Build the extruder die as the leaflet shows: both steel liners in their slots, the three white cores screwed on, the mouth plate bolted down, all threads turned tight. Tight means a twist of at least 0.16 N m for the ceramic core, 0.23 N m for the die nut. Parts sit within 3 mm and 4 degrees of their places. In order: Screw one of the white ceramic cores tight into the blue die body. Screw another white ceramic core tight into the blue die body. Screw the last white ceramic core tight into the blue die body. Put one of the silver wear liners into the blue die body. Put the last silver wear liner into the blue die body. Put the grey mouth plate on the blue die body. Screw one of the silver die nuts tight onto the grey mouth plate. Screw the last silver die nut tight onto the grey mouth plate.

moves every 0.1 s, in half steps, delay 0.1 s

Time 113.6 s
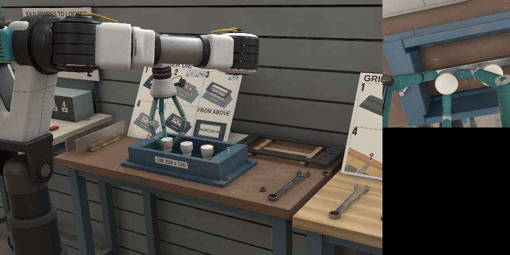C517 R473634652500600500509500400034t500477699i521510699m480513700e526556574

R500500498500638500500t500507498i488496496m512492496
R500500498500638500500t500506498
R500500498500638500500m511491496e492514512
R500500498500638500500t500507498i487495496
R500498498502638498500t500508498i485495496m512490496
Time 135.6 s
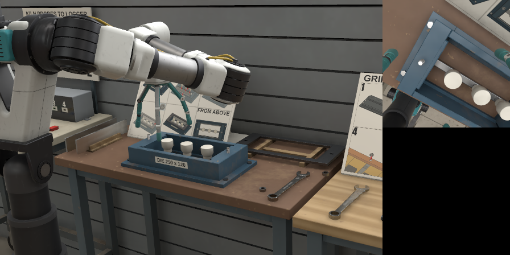C517 R469625655500600500585500447175t500404700i583548699m417548699e519573578

R461466532500438500500t500511500i490494500m510494500e486444564
R440484548500408500500t500511500i490494500m510494500e473442581
R426504561500384500500t500511500i490494500m510494500e457452594
R419512567500374500500t500511500i490494500m510494500
R417516567500370502500t500511500i490494500m510494500
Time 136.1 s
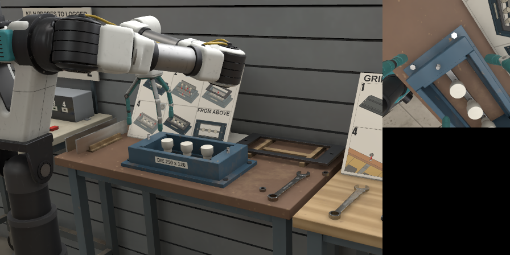C517 R459621664501600500600499498137t500425700i565537700m435537700e515563592

R417518567500370502500t500511500i490494500m510494500
R417518567500368502500t500511500i490494500m510494500
R417518567502368502500t500511500i490494500m511494500
R417518567502368500500t500511500i490494500m511494500e414486584
R417518567502368502500t500511500i490494500m511494500e412482580
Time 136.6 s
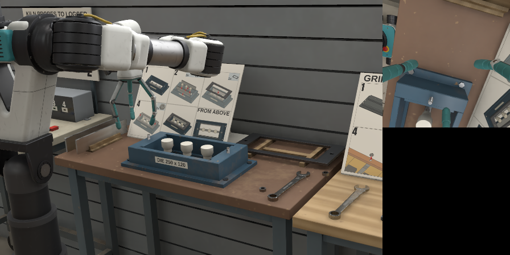C517 R442625678500600499562501579099t500443700i549528700m452528699e501561608

R418518569502368500500t500512499i490494499m510494496e407480577
R418518569500368502500t500512492i489494489m510494486e402482572
R417518567500368502500t500512480i489494479m510494475
R417518567500370502500t500512470i490495471m510494474
R419524565502372502500t500511478i492495480m509495484
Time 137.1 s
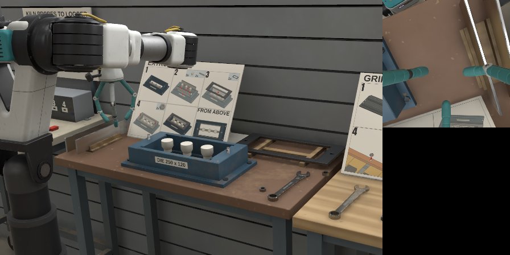C517 R425629693500600499474501596055t500465684i529517682m472516678e483557622

R426530559502382502500t500511490i492495491m509495494
R445540543502410500500t500500498i500500498m499501498
R466544525502444500500t500505498i494497497m505497497
R485536509502472500500t500503500i497499500m503498500
Ri496498501
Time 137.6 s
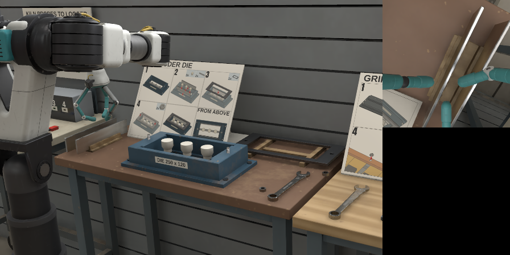C517 R413636704501600499420501559033t500476666i520511666m481511666e469559628

Rt500501500i499499500m501499500
Rt500508496i491495496m508495496
Rt500501500i498499500m502499500
Rt500504498i494497498m505497498
R501504496t500497503i504502503m496503503
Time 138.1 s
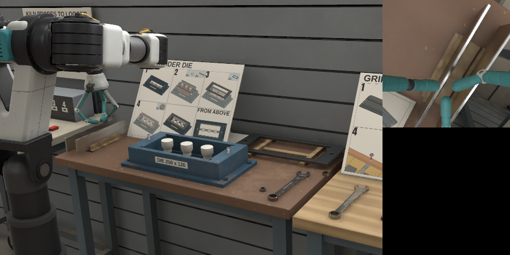C517 R412638704500600499418501557020t500482666i514508666m487507666e469559628

R501514496502498500500i504502502
R503524495
R503528495m498501500
R501530496500498500500
R501530496
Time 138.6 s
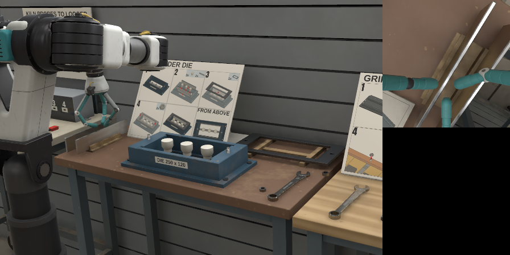C517 R413641704501600500417501556027t500480668i517510668m483510668e468562628

R499524496
hold
hold
hold
R501500496
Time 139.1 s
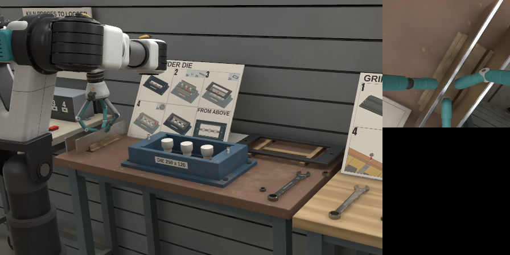C517 R413645704501600500417501556027t500480668i517510668m483510667e467563628

hold
Rt500503500i498499500m502499500
Rt500505500i496497500m504497500
Rt500505500i496497500
Rt500505500i496497500m504498500
Rt500505500i495498500m504498500
Rt500505500i495498500m504498500
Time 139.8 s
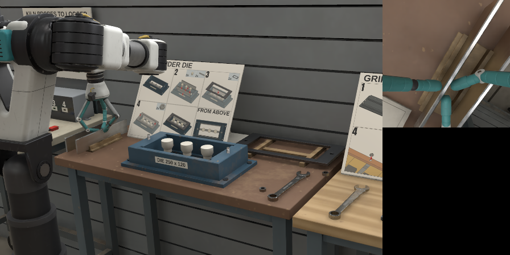C517 R413645704501600500417501556012t500488668i511506668m488507667e467563628

Rt500506500i495498500m504498500
Rt500500499i500499500m504497500
Rm504497500
Rm504497500
Rm505497500
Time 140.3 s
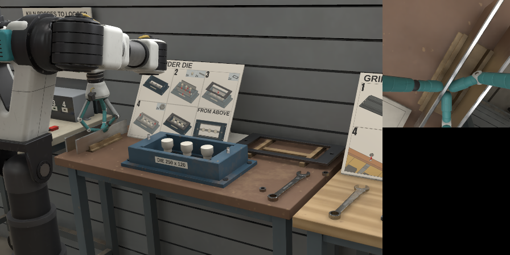C517 R413645704501600500417501556007t500488668i509505668m493505668e468563628

Ri499499499m501499499
Rt500506496i494496496m505496495
Rt500510494i489494493m509493492
Rt500513492i487493492m512491491
Rt500512493
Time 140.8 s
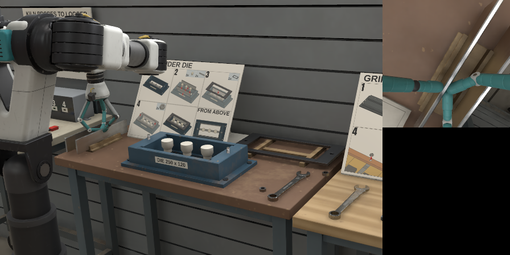C517 R412646704501600500417501556003t500490667i506504666m496504666e467563628

hold
Ri489492492
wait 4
R501494496
R501484496
R501470496
R502456498
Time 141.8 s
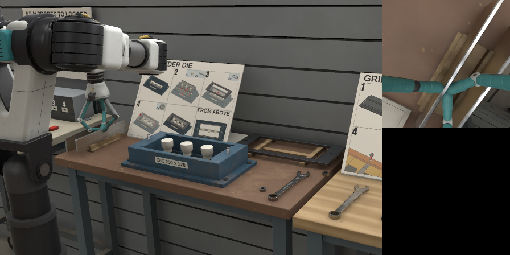C517 R412645704500600500417501556002t500490666i505504666m496504667e468563628

R503446495
R503424495
R510408490500506500500
R540410474502522500500
R574430453502540500500
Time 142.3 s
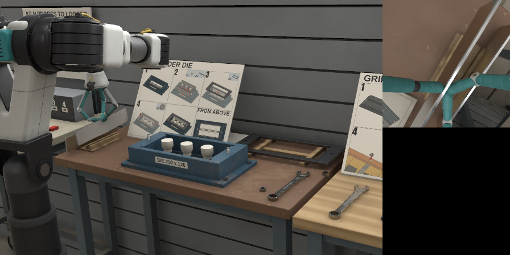C517 R413632704500600500418500557002t500490666i505504666m496504667e472557627

R609460434504556499500
R624478427506564499500e605504443
R630490424506566497500e602508435
R627494422506568497500e594508431
R627496422504568499500e589510426
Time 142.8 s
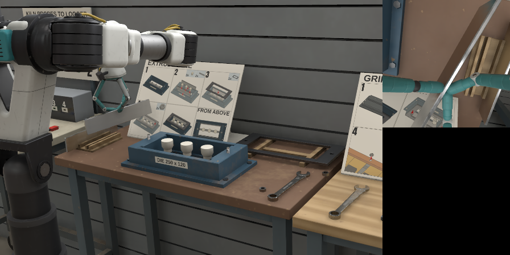C517 R435625692502600504447498585002t500490666i505504666m496504667e496558613

R627496422506568501500e586510418
R630496424506568501500e579510415
R630496424506568501500e574508410
R628496424506568501500m512491491e568508407
R627496422506568501500e563502404
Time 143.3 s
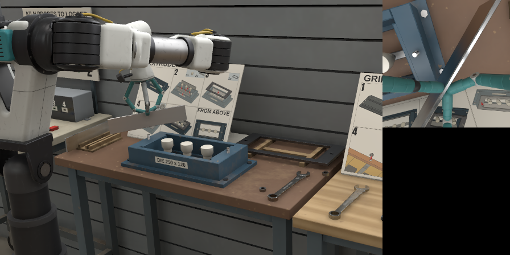C517 R462626677504600507492493599002t500490666i505504666m496504667e515560592

R628494424508568500500e558500401
R627496422509568502500e552496400
R626496425509566502500
R619498430507562503500
R593508443505548503500
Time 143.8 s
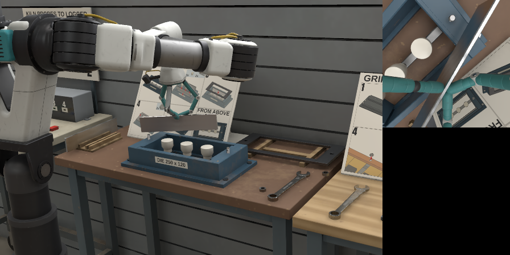C517 R488625662507599510539488591002t500490666i505504666m497504667e527560568

R563518459504534501500
R534516477
hold
R505500495500502500500
hold
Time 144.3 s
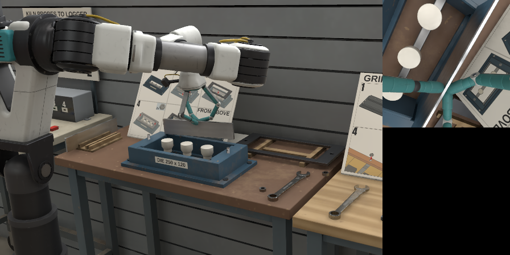C517 R499628656508599511556486582002t500490666i505504666m497504667e529561561

hold
hold
R498496498505504505500
R498498500508506509500
R500500498
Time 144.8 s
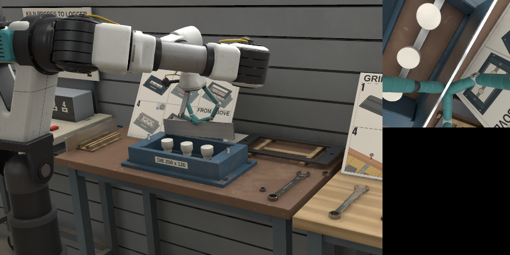C517 R499628656507599513558486580002t500490666i505504666m497504667e529561559

R500502498505504505500
R500504498
R502506498
R501508496
R501508496
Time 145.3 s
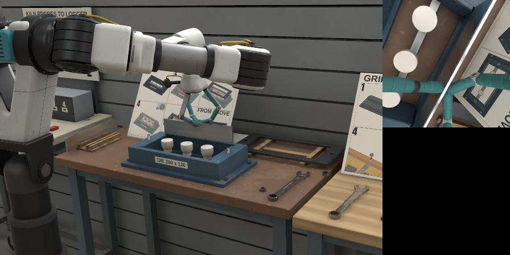C517 R498630656505599515560485579002t500490666i505504666m497504667e529562558

R499510496
R499510496
R499512496
R499512496
R501508496
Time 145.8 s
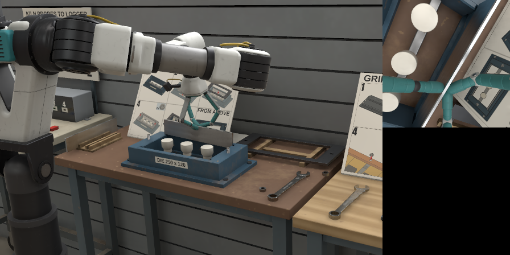C517 R498633656505599515560485579002t500490666i505504666m497504667e529563558

hold
hold
hold
R502488498
R501482496
R501474496
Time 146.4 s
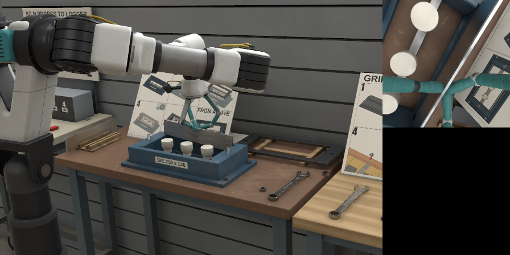C517 R499633656505599515559485579002t500490666i505504666m497504667e529563558

R501472496
R501472496
R501472496
hold
hold
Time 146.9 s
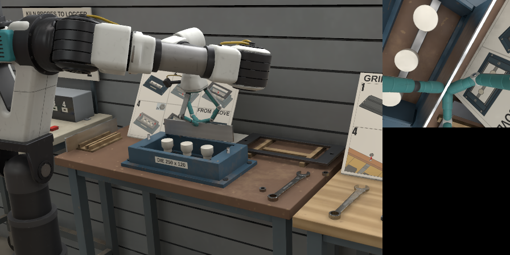C517 R499628656505599515559485579002t500490666i505504666m497504667e530561558

hold
hold
R502496498500500498500
R502500498
R500504498499500496500
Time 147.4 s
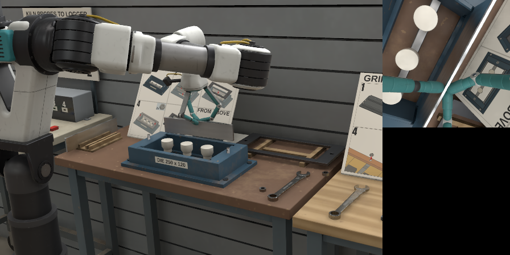C517 R499628656505599515559485579002t500490666i505504666m497504667e530561558

R499510496
R499512496
R501512496e498502511
R501510496e498500511
R501510496
